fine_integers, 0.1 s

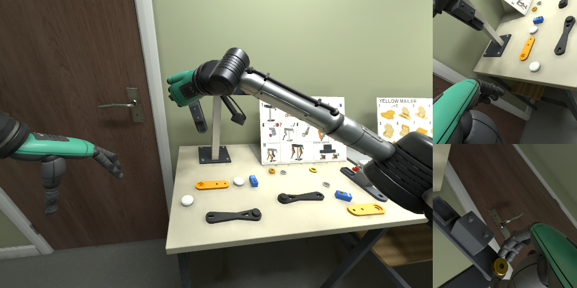R 711 -14 316, 100 -5 0, 4 87 -50, 30, tips 15 23 125, 22 68 125, 6 69 125, -10 40 66, -22 40 59. L 487 196 158, 0 0 -100, -75 67 0, 96, tips 15 12 123, 21 -106 124, 4 -106 125, -13 -107 122, -28 -104 102. Base. Camera 213 -16 405, 86 -16 -48, -16 -99 4
71074,-1429,31589,-3742,15476,-4440,3002,1538,2310,12482,2203,6774,12492,596,6850,12477,-1007,4032,6585,-2163,3956,5924,48741,19566,15808,-12847,28668,23,9600,1505,1201,12308,2109,-10566,12423,399,-10620,12530,-1253,-10688,12155,-2813,-10438,10222,0,0,0

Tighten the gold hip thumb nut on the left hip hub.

71023,-1304,31481,-3754,15484,-4437,3193,1595,2335,12398,2376,6989,12509,623,7050,12504,-1011,4003,6521,-2175,3972,5872,48696,19619,15846,-12847,28662,8,9600,1506,1198,12309,2109,-10564,12424,399,-10618,12530,-1253,-10691,12154,-2813,-10437,10222,5,18,5
